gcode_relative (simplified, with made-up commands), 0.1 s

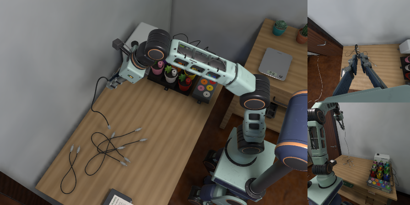R 563 165 654, 54 16 -83, 24 -97 -3, 12. Base. Camera 179 608 1511, 22 -44 -87, -89 -46 0

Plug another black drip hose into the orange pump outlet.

G91 G1 X0.0 Y0.0 Z0.0 A0.0 B0.0 C0.0 S0.0
